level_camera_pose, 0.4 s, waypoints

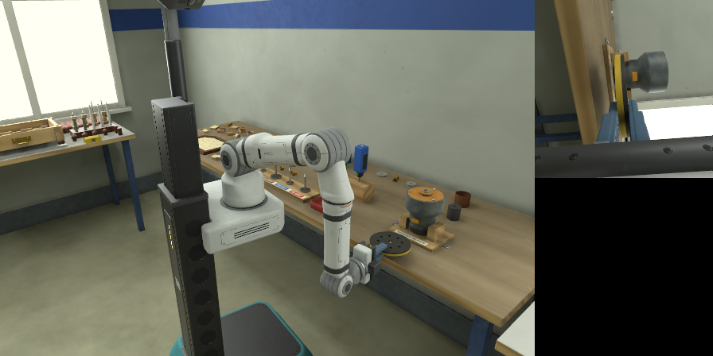R 329 681 1016, 74 0 67, 0 -100 0, 11. Base. Camera 1484, -1 39 92, 100 4 0
R582670504574500567500400500011 B500500500

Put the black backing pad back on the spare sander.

R596636513557499582499400499000
